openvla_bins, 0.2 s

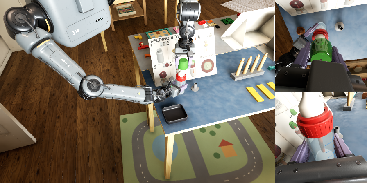R 257 -48 1081, 72 -34 60, 68 48 -55, 59. L 245 -142 976, 9 69 72, 99 2 -15, 55. Base. Camera 1592, -9 -69 -72

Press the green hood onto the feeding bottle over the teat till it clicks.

128 128 128 128 128 128 135 125 134 133 128 128 128 126 128 128 128
